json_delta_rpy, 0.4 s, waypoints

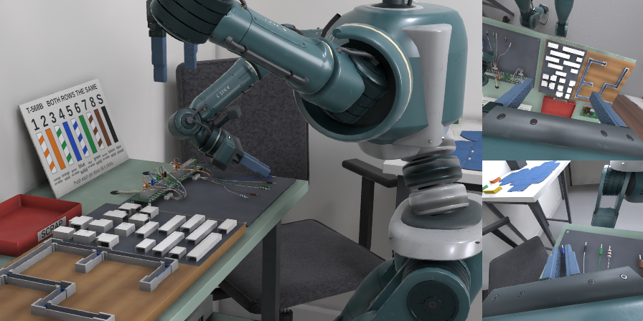R 335 -216 824, -76 -37 -53, -44 90 0, 11. L 353 200 1126, 0 0 -100, 0 100 0, 110. Base. Camera -212 1418 1376, 33 -90 -29, -94 -35 1

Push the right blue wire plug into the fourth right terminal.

{"right": {"position": {"x": -2.2, "y": -1.6, "z": -4.4}}, "left": {"position": {"x": 0.3, "y": 0.1, "z": -0.2}}, "base": {"forward": -0.2, "left": -0.1, "turn_left": 0.0}}
